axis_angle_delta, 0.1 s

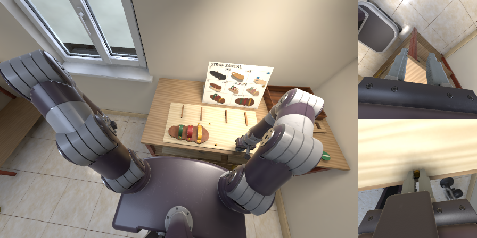R 320 -326 27, -1 0 -100, 0 -100 0, 11. L 253 401 165, 1 1 -100, 84 54 1, 38. Base. Camera 9 9 845, 50 7 -86, 14 -99 0

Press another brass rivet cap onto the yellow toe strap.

right position: -0.1 0.9 0.7; gripper: 0.0
base: 0.0 0.0 0.0
